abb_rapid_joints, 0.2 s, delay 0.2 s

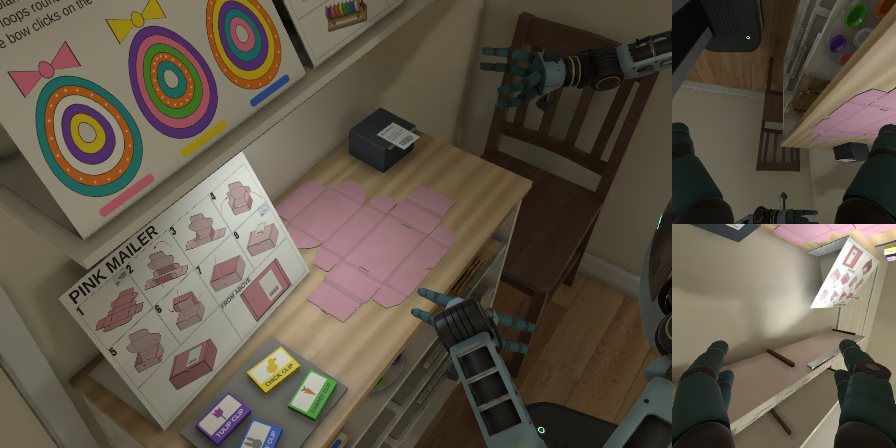R joints 54 117 -77 132 64 25 -69, 462 -338 294, 89 46 -4, -46 89 -2, 112, tips 19 -66 131, 19 66 131, -19 66 131, -19 -66 131. L joints 50 72 -64 129 -80 56 46, 357 116 117, 0 -64 -77, 100 0 0, 112, tips 19 95 113, 19 -94 113, -19 -94 113, -19 94 113. Torso joints 702. Base. Camera 310 814 1066, 27 -63 -73, -92 -39 -1
T_ROB_R: MoveAbsJ [53.6,116.7,-77.0,131.7,64.1,25.1,-69.3], vmax, fine, tool0;
T_ROB_R: g_MoveTo 111.7;
T_ROB_R: Set_thumb [18.6,-66.0,131.1];
T_ROB_R: Set_index [18.6,65.8,131.2];
T_ROB_R: Set_middle [-18.6,65.9,131.2];
T_ROB_R: Set_ring [-18.6,-65.9,131.2];
T_ROB_L: MoveAbsJ [49.6,72.4,-64.2,129.3,-80.3,56.0,45.5], vmax, fine, tool0;
T_ROB_L: g_MoveTo 111.7;
T_ROB_L: Set_thumb [18.6,94.5,112.9];
T_ROB_L: Set_index [18.6,-94.2,112.9];
T_ROB_L: Set_middle [-18.6,-94.3,112.8];
T_ROB_L: Set_ring [-18.6,94.1,113.0];
Set_torso [701.7];
Set_base [0.0,0.0,0.0];

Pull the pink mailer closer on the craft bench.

T_ROB_R: MoveAbsJ [56.5,99.3,-76.2,120.3,38.4,35.5,-50.5], vmax, fine, tool0;
T_ROB_R: Set_thumb [18.6,-65.8,131.2];
T_ROB_R: Set_index [18.6,65.7,131.2];
T_ROB_R: Set_middle [-18.6,65.7,131.2];
T_ROB_R: Set_ring [-18.6,-65.7,131.2];
T_ROB_L: MoveAbsJ [49.5,72.4,-64.3,129.2,-80.3,55.9,45.4], vmax, fine, tool0;
T_ROB_L: Set_thumb [18.6,94.7,113.0];
T_ROB_L: Set_index [18.6,-94.4,112.6];
T_ROB_L: Set_middle [-18.6,-94.4,112.6];
T_ROB_L: Set_ring [-18.6,94.4,112.7];
